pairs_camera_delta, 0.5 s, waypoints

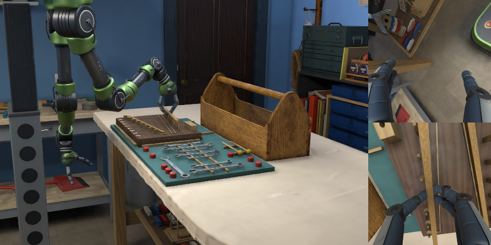R -77 -56 2187, 3 97 22, -97 8 -21, 7, tips 0 -12 145, 12 13 147, -12 13 147. L -573 282 2456, 50 77 41, -52 64 -57, 126, tips 0 75 145, 12 -74 147, -12 -74 147. Base. Camera 1528, 0 -97 -23

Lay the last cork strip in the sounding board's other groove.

R: position x=-12 y=+25 z=+1 rotation rx=-0.6 ry=+0.2 rz=+1.1 grip=-7 thumb thumb_x=+0 thumb_y=+13 thumb_z=-5 index index_x=+0 index_y=-13 index_z=-5 middle middle_x=+0 middle_y=-14 middle_z=-6 | L: position x=+0 y=+0 z=+0 | base forward=+0 left=+0 turn_left=+0.0
